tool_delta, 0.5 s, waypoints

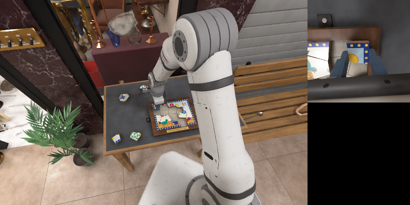R 17 695 439, 0 100 0, -25 0 97, 38. Base. Head 26 57. Camera 739, 0 84 55, 100 0 0

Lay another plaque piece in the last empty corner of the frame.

R500500508500500500495 B500500500 E499500
